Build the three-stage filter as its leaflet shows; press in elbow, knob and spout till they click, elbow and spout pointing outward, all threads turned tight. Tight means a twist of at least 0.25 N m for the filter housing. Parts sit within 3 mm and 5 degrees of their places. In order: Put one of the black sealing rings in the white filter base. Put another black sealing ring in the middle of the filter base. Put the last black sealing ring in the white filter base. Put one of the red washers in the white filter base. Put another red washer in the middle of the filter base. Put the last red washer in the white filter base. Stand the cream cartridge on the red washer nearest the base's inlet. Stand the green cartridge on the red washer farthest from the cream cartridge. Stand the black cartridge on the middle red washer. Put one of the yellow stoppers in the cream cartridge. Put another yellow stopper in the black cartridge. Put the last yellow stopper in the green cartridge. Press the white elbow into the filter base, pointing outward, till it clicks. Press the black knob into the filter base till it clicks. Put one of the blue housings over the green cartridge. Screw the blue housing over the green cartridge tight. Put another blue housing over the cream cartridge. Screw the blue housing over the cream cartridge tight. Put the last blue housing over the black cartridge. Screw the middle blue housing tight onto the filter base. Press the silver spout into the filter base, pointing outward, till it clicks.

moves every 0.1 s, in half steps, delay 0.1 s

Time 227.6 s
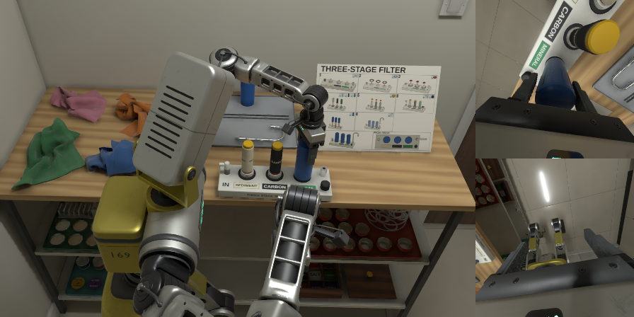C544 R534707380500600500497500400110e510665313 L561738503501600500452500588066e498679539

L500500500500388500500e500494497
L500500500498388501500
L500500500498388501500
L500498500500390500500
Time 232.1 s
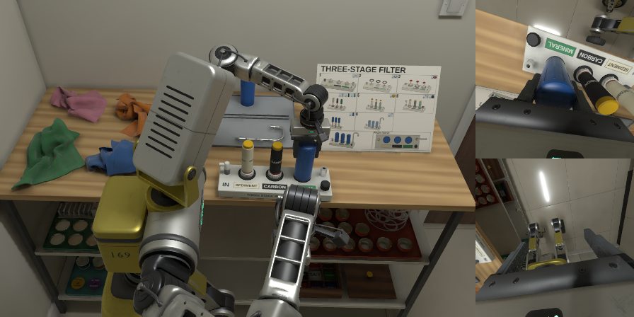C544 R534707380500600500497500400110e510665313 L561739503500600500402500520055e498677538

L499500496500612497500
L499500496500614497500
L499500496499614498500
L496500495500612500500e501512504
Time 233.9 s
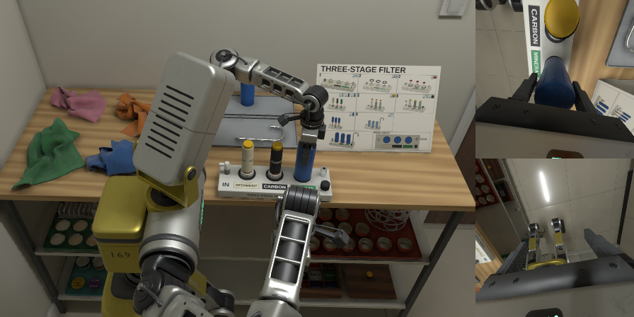C544 R533707380500600500497500400110e510665313 L561739503500600500522500598066e498680539

L500500497500494500500
L499500498500474500500
L499500498500448500500
L499500498500420500500
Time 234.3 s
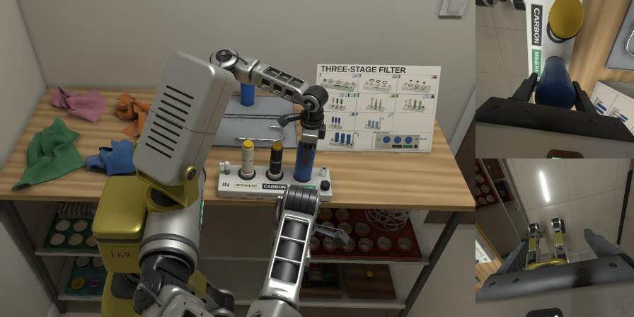C544 R534707380500600500497500400110e510665313 L561739503500600500509500600066e498680539

L499500498500398500500
L500500500499388498500e497496500
L500500500499386498500
L500500500498386501500
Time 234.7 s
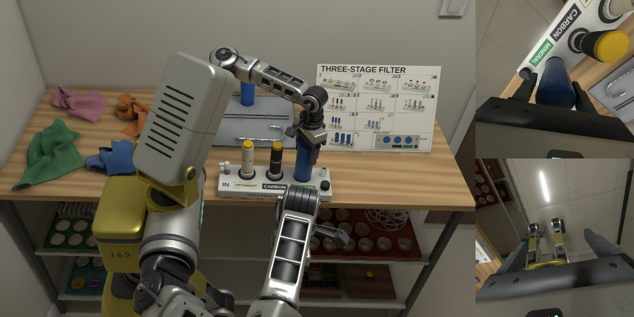C544 R534707380500600500497500400110e510665313 L561739502501600500438500579066e498678538

L500500500498386501500e500494497
L500500500500388500500
L498500501500388500500
L500498500500386500500
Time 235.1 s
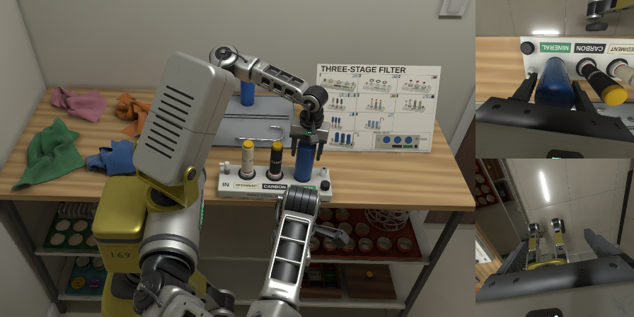C544 R534707380500600500497500400110e510665313 L561739503500600500400500506066e498676538

L500500500499386498500e500494497
L500500500499386498500
L500500500500388500500
L500500500500388500500
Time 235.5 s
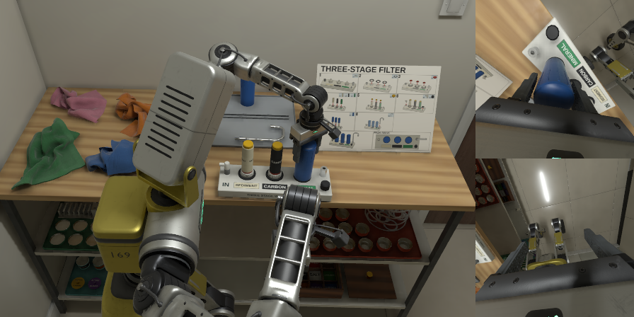C544 R534707380500600500497500400110e510665313 L560739503501600500429500429066e498673537

L500500500500386500500e499490496
L500500500500386500500
L500500500500386500500
L500500500499386498500
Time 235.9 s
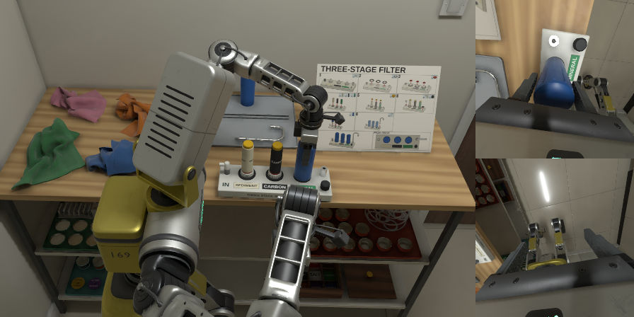C544 R533707380500600500497500400110e510665313 L561739503500600501505500400066e498670535

L500500500499388498500
L500500500500388500500
L500500500498386501500e502482489
L500500500498386501500
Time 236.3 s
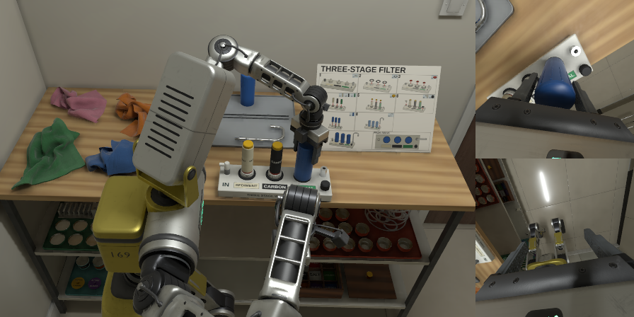C544 R534707380500600500497500400110e510665313 L561739503501600500578500437066e497665533

L500500500500398500500
L500498500500438500500
hold
L500500500
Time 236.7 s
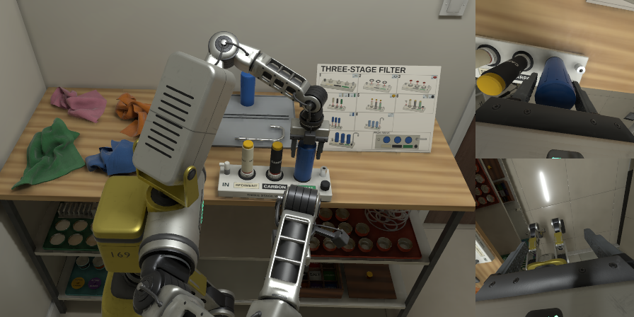C544 R534707380500600500497500400110e510665313 L560739502500600500600500492066e497662531

hold
hold
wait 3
L499500498500500500485
hold
